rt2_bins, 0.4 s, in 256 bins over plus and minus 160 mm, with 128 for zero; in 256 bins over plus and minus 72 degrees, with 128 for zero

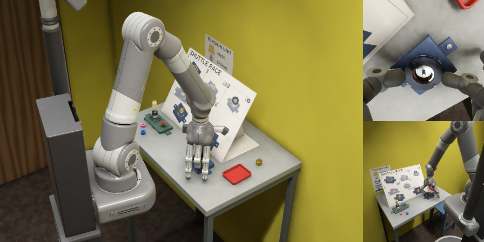R 406 151 882, 0 0 -100, -49 -87 0, 50, tips 0 -37 156, 30 95 177, 0 35 157, -30 94 177. Camera -224 -1346 2263, 28 75 -60, 94 -35 0

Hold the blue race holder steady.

0 128 128 123 128 128 128 196 128 128 128 128 128 128 128 128 128 128 128 128
